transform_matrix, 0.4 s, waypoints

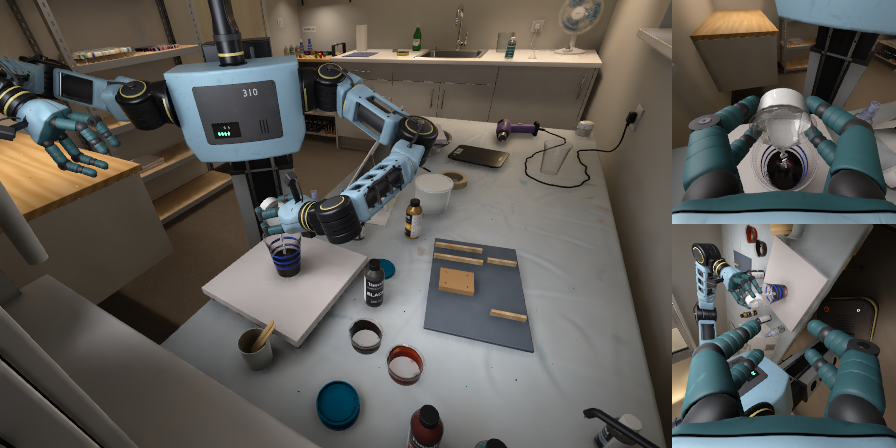R 297 -259 375, 12 69 -71, -12 -70 -70, 48, tips 18 -32 131, 19 32 131, -19 32 131, -19 -32 131. L 331 61 217, -75 -58 -32, -61 79 0, 45, tips 19 30 131, 19 -32 131, -19 -33 131, -19 32 131. Base. Camera 961 136 602, -82 8 -57, 14 99 -6
right matrix: 0.986 -0.118 0.117 0.297 -0.167 -0.701 0.694 -0.259 0.000 -0.704 -0.711 0.375; gripper: 0.048; thumb: 0.018 -0.032 0.131; index: 0.019 0.032 0.131; middle: -0.019 0.032 0.131; ring: -0.019 -0.032 0.131
left matrix: -0.250 -0.608 -0.754 0.331 -0.195 0.794 -0.576 0.061 0.948 0.003 -0.317 0.217; gripper: 0.045; thumb: 0.019 0.030 0.131; index: 0.019 -0.032 0.131; middle: -0.019 -0.033 0.131; ring: -0.019 0.032 0.131
base: 0.000 0.000 0.000

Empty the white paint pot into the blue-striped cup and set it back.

right matrix: 0.986 -0.118 0.117 0.297 -0.166 -0.701 0.694 -0.259 0.000 -0.703 -0.711 0.375; ring: -0.019 -0.033 0.131
left matrix: 0.010 -0.608 -0.794 0.342 0.009 0.794 -0.608 0.070 1.000 -0.001 0.013 0.218; gripper: 0.030; thumb: 0.019 0.023 0.130; index: 0.019 -0.021 0.129; middle: -0.019 -0.023 0.130; ring: -0.019 0.022 0.130
